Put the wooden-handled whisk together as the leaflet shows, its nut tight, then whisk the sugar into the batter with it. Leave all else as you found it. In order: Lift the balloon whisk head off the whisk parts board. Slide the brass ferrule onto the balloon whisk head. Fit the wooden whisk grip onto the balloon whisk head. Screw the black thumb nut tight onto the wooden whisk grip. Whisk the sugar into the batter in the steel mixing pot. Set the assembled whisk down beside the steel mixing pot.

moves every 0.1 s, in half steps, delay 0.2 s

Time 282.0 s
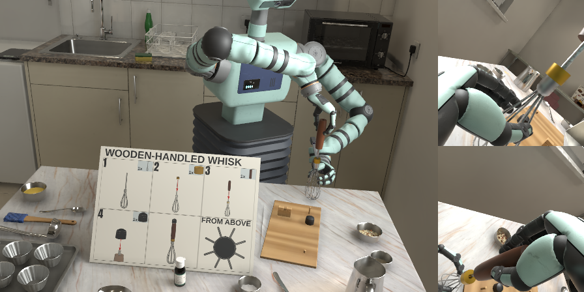C525 R590635574500600500572500431016t513523604i518550605m503553605e505570566 L590676573430505428429505570022t513481604i517447605m503444605e651653669

R498516502
R498506502
hold
hold
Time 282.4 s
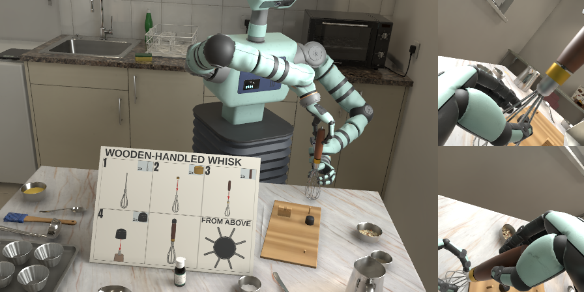C525 R590642573500600500572501430016t513523604i518550605m503553605e506574565 L590676573430505428429505570022t513481604i517447605m503444605e651653669

Rt501508499i500494498m501498500
Rt500503500i500498500m500499500
Rt500499500i500501500m500501500
Ri500501500
Rt500498500i500502500m500502500
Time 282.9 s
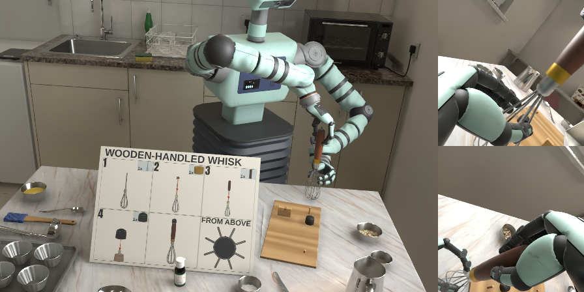C525 R590642573500600500572500431017t513522604i518550606m503553605e506574565 L590676573430505428429505570022t513481604i517447605m503444605e651653669

Rt500498500i500502500m500503500
Rt500494500i500507500m500506500
Rt500491500i500514500m500510500
Rt500493500m500509500
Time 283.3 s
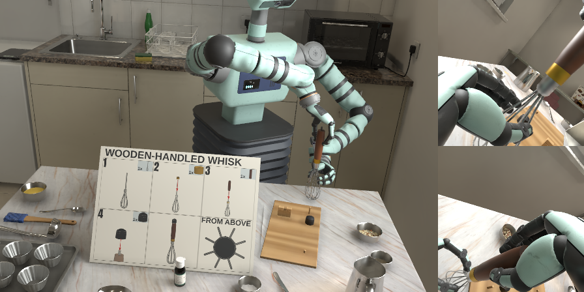C525 R590642573500600500572500431021t513520604i518552606m503555605e506574565 L590676573430505428429505570022t513481604i517447605m503444605e651653669

Rt500497500i500508499
hold
hold
R496498500
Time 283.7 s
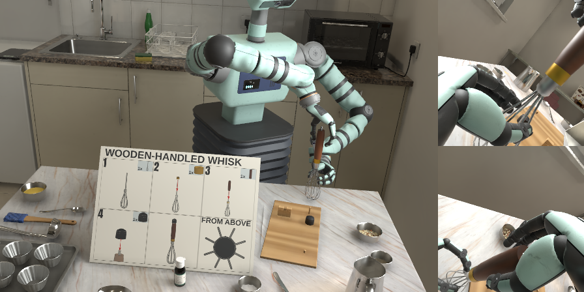C525 R590642573500600500572500431040t512513604i518565606m503565605e506574565 L590676573430505428429505570022t513481604i517447605m503444605e651653669

R490496494
R482494485
R471494469
R461498455
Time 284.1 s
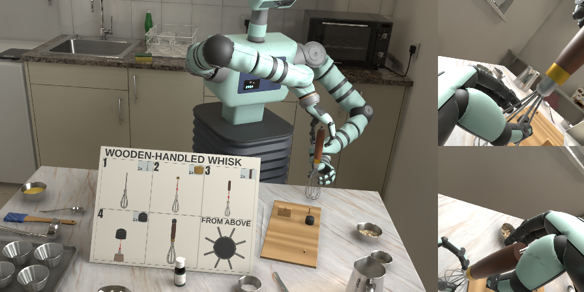C525 R588642572500600500572500431040t512513604i518566605m503565605e505574565 L590676573430505428429505570022t513481604i517447605m503444605e651653669

R466506441
R476518429
R485532415
R489544410498502498500
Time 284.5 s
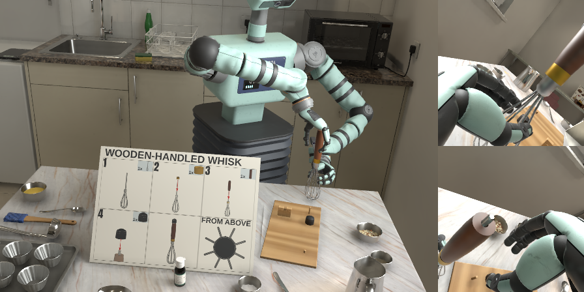C525 R582643561500600501572501431040t512513604i518566605m503565605e496575563 L590676573430505428429505570022t513481604i517447605m503444605e651653669

R490560420
R492572436
R495582456498500500500
R497588470
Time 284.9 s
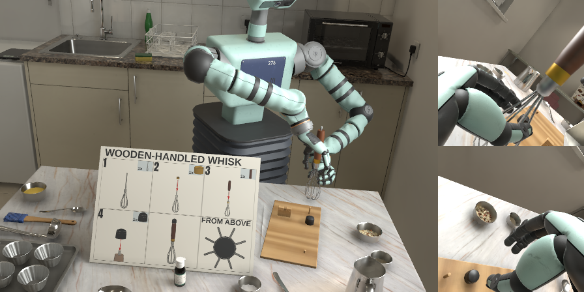C525 R580655542500600501571500430040t512513604i518566605m503566605e492584561 L590676572430505428429505570022t513481604i517447605m503444605e651653669

R499586478
R498576484
R498554490
R498530494
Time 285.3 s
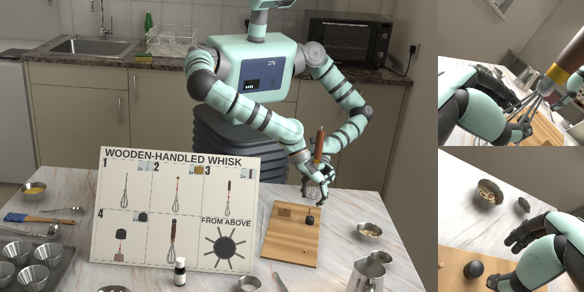C525 R579675535500600500572500430040t512513604i518566605m503566605e495597559 L590676573430505428429505570022t513481604i517447605m503444605e651653669

R498512498
hold
R500498504
hold
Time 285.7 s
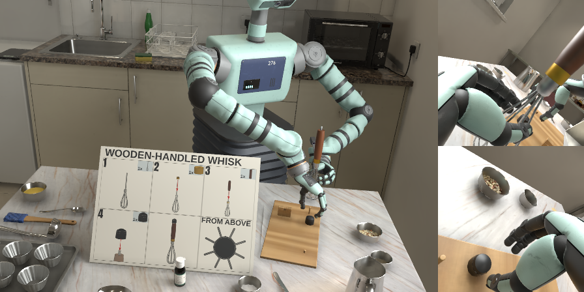C525 R579681533500600500571500430040t512513604i518566605m503566605e496603559 L590676573430505428429505570022t513481604i517447605m503444605e651653669

R500498504
R504504508
R506514514500498500500
R504518512
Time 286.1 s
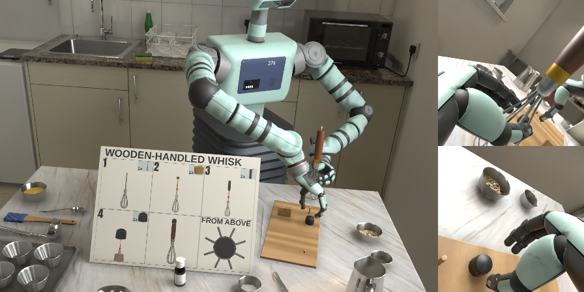C525 R579682533500600500571500430040t512513604i518566605m503566605e496603559 L590676573430505428429505570022t513481604i517447605m503444605e651653669

R502520506
R500524504
R498528502
R498522502
